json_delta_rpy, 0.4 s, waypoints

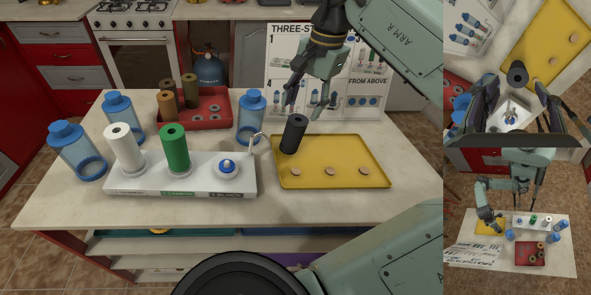R 685 -88 165, 0 1 -100, -65 -76 0, 68. Base. Head 13 48. Camera 233 17 473, 65 15 -74, 22 -98 0

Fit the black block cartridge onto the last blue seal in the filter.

{"arm": {"position": {"x": 1.8, "y": -3.1, "z": -61.4}, "rotation": {"roll": -0.3, "pitch": -0.3, "yaw": 0.0}}, "head": {"pan": -0.2, "tilt": -0.1}}
